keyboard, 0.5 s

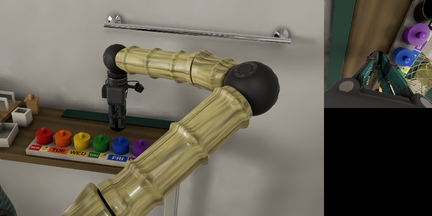R -121 630 1016, -1 100 1, -7 1 -100, 10. Camera 714, 2 49 87, 100 -5 0

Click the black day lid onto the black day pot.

> d88 r20 s55 x10
